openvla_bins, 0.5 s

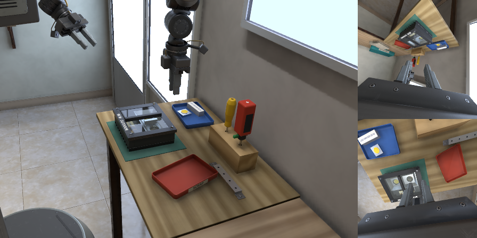R -14 -97 1049, -6 86 50, 40 48 -78, 22. L -331 -277 1197, 67 74 -5, 51 -41 76, 36. Base. Camera 658, 6 -86 -50

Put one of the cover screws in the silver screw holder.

127 150 141 128 128 128 50 126 150 141 128 128 128 83 128 128 128
